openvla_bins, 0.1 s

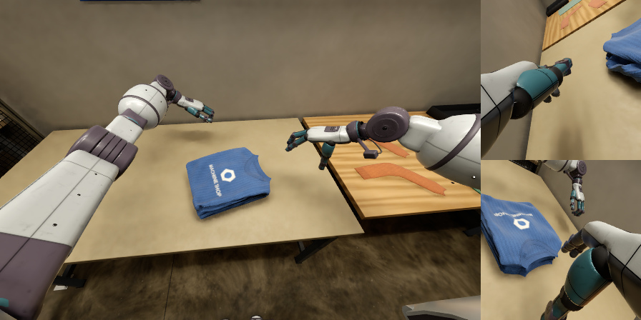R 252 -14 618, -14 58 80, -81 -54 25, 119, tips 21 -11 153, 30 128 154, 5 130 155. L -224 -202 896, 9 64 76, -96 27 -12, 0, tips 83 -118 98, 33 -100 130, 7 -105 138. Base. Head -5 48. Camera 673, 0 -67 -74

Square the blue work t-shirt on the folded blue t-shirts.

124 123 132 126 130 128 218 128 131 128 128 125 128 128 125 128 128 128 128 128 128 128 0 128 128 128 128 128 128 128 128 128 128 128 128 128 128
